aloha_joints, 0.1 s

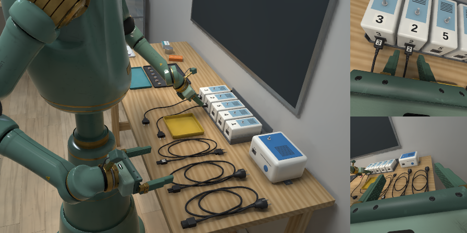R joints -41 14 22 104 -73 61 -124, 261 -308 269, 83 55 -11, 54 -84 -6, 110. L joints 3 34 -40 74 -13 -43 -81, 410 371 67, 66 25 -71, 35 -93 0, 40. Torso joints 578. Base. Camera 293 -958 859, 1 83 -56, 100 3 6
[0.061, 0.595, -0.706, 1.283, -0.226, -0.752, -1.421, 0.36, -0.713, 0.238, 0.390, 1.824, -1.266, 1.064, -2.160, 1.00, 0.578, 0.000, 0.000, 0.000]

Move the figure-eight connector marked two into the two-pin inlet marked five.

[0.130, 0.548, -0.727, 1.128, -0.277, -0.655, -1.417, 0.36, -0.714, 0.238, 0.391, 1.824, -1.265, 1.066, -2.161, 1.00, 0.578, 0.000, 0.000, 0.000]
